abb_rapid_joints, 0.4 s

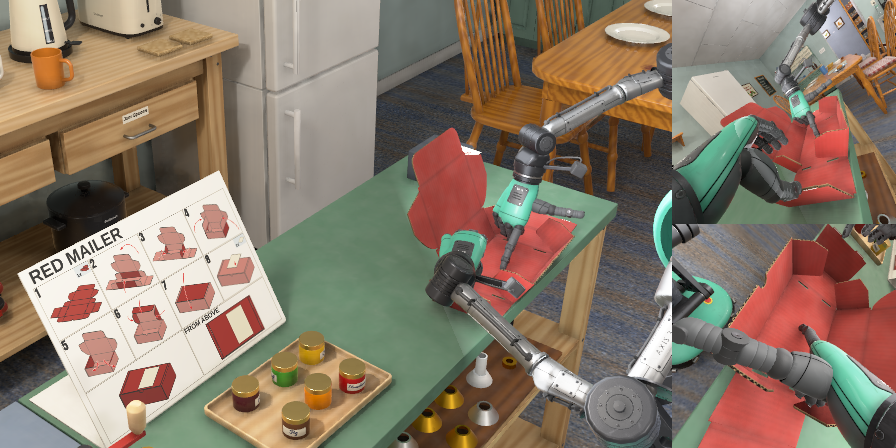R joints 105 35 -115 96 103 -56 -32, 473 -93 836, -2 -37 -93, 5 93 -37, 75, tips 122 2 32, 28 150 88, 6 34 82, -9 30 78, -19 32 72. L joints 6 50 2 111 114 -62 -64, 444 192 922, 20 -54 -81, -27 77 -58, 56, tips 14 -9 125, 21 -80 126, 4 -80 125, -12 -81 122, -27 -83 111. Torso joints 233. Base. Camera -159 1433 1805, 51 -70 -50, -80 -60 1
T_ROB_R: MoveAbsJ [105.4,34.8,-114.9,95.8,102.9,-55.9,-31.9], vmax, fine, tool0;
T_ROB_R: g_MoveTo 75.2;
T_ROB_R: Set_thumb [122.2,1.5,32.1];
T_ROB_R: Set_index [27.9,149.6,87.7];
T_ROB_R: Set_middle [5.9,33.8,82.2];
T_ROB_R: Set_ring [-9.0,30.4,78.1];
T_ROB_R: Set_little [-19.0,32.1,72.5];
T_ROB_L: MoveAbsJ [6.3,50.1,2.0,111.0,113.8,-62.4,-64.4], vmax, fine, tool0;
T_ROB_L: g_MoveTo 56.0;
T_ROB_L: Set_thumb [13.7,-9.2,124.7];
T_ROB_L: Set_index [20.9,-80.5,125.6];
T_ROB_L: Set_middle [4.4,-80.0,125.5];
T_ROB_L: Set_ring [-12.1,-80.6,121.8];
T_ROB_L: Set_little [-26.8,-82.6,111.0];
Set_torso [232.6];
Set_base [0.0,0.0,0.0];

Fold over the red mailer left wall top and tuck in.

T_ROB_R: MoveAbsJ [105.6,31.8,-116.6,94.4,101.2,-57.7,-29.5], vmax, fine, tool0;
T_ROB_R: g_MoveTo 72.2;
T_ROB_R: Set_thumb [122.2,0.6,31.6];
T_ROB_R: Set_index [25.2,142.6,97.8];
T_ROB_R: Set_ring [-9.7,30.3,77.9];
T_ROB_R: Set_little [-18.1,32.3,72.5];
T_ROB_L: MoveAbsJ [2.6,49.6,6.9,101.8,119.0,-69.3,-74.7], vmax, fine, tool0;
T_ROB_L: g_MoveTo 36.6;
T_ROB_L: Set_thumb [15.1,-20.5,123.8];
T_ROB_L: Set_index [20.9,-72.4,125.1];
T_ROB_L: Set_middle [4.4,-74.0,124.9];
T_ROB_L: Set_ring [-12.1,-76.3,121.8];
T_ROB_L: Set_little [-27.4,-78.5,109.0];
